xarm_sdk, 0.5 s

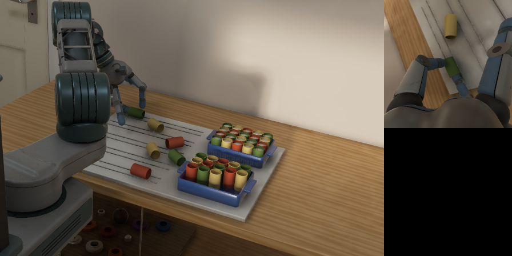R 683 64 48, 18 -55 -82, -13 81 -57, 24, tips 0 -21 158, 124 0 138, 0 22 157, -124 0 138. Base. Camera -736 -620 764, 85 29 -44, 37 -93 9
arm.set_servo_cartesian([682.8, 64.0, 48.0, -145.0, 4.2, -167.8])
arm.set_gripper_position(126)
arm.move_thumb(0.0, -21.2, 157.7)
arm.move_index(124.0, 0.0, 138.2)
arm.move_middle(0.0, 21.6, 157.4)
arm.move_ring(-124.0, 0.0, 138.2)
base.move(0.0, 0.0, 0.0)

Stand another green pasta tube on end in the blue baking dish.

arm.set_servo_cartesian([677.1, 63.6, 52.2, -145.0, 4.2, -167.8])
arm.set_gripper_position(30)
arm.move_thumb(0.0, -10.5, 157.8)
arm.move_index(123.7, 0.0, 138.2)
arm.move_middle(0.0, 12.9, 157.5)
arm.move_ring(-123.7, 0.0, 138.2)
